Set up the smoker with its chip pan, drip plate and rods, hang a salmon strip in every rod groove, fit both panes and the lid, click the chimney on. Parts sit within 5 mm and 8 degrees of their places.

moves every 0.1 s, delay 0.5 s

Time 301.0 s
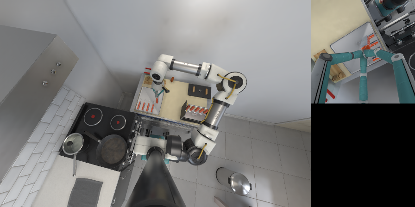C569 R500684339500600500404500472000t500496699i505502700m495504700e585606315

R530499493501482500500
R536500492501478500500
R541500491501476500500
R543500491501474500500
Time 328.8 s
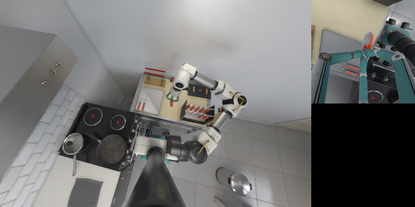C569 R530692334495600504464502407000t500495699i505501699m496503699e613643308

R565514486501480500500
R563526485501483500500
R560536486501486499500
R555544486501490499500
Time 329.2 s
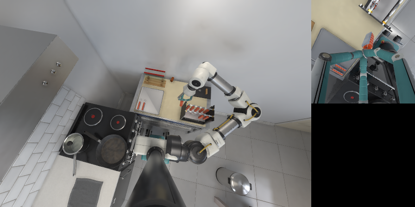C569 R550684330493600503490503401000t500495699i505501699m496503699e626642292

R550550486
R544553486500497499500
R539553487
R531547488
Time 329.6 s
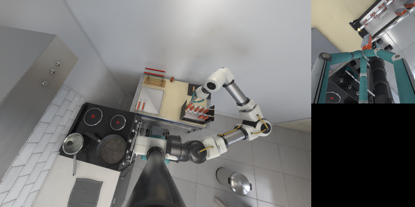C569 R570689326491600503511504401000t500495699i505501699m496503699e636647271

R525540490
R517530492
R511522494
R505512496
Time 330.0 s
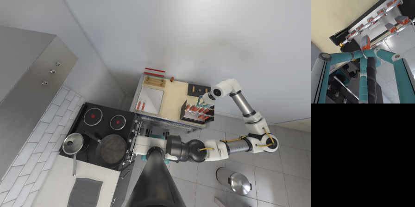C569 R585705323491600503518504402000t500495699i505501699m496503699e640651252

hold
hold
hold
hold
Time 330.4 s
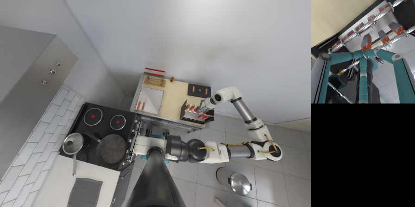C569 R593717320492600502518504402000t500495699i505501699m496503699e641652241

R498500498
R497501496
R496502494501499500500
R496502491
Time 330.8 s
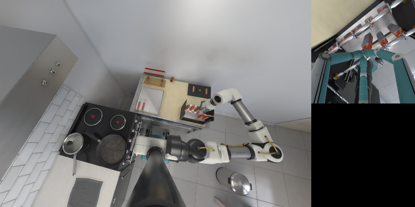C569 R595720319492600503518504402000t500495699i505501699m496503699e641652239

R496504489
R496505488
R496505489500500501500
R496504491
